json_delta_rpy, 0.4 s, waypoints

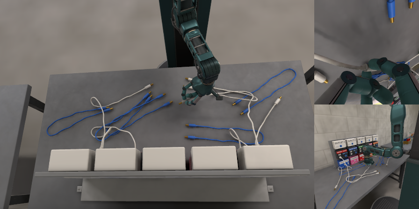R 328 -14 819, 25 -56 -79, 32 -72 61, 20, tips 0 29 106, 11 6 152, -12 7 152. Base. Camera 685 -52 1799, -33 -10 -94, 2 99 -11

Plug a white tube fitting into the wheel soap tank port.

{"arm": {"position": {"x": 0.0, "y": -0.5, "z": 20.2}, "rotation": {"roll": -0.2, "pitch": 0.1, "yaw": -0.1}, "grip": 0.11, "thumb": {"thumb_x": 0.0, "thumb_y": -0.2, "thumb_z": -1.0}, "index": {"index_x": -20.9, "index_y": -12.4, "index_z": -14.0}, "middle": {"middle_x": 20.4, "middle_y": -11.7, "middle_z": -13.2}}, "base": {"forward": 0.3, "left": 0.0, "turn_left": 0.0}}
